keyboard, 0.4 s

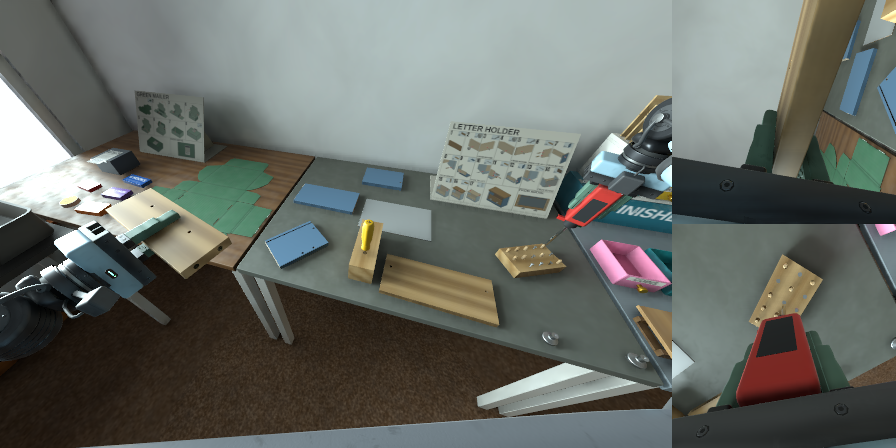R 596 345 404, 4 100 8, 77 2 -64, 42. L -283 273 280, 52 0 85, 1 100 0, 16. Base. Head -3 45. Camera 1344, 0 70 71, 100 0 0

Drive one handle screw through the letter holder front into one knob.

R> d1 f10 s7 x10 L> x16
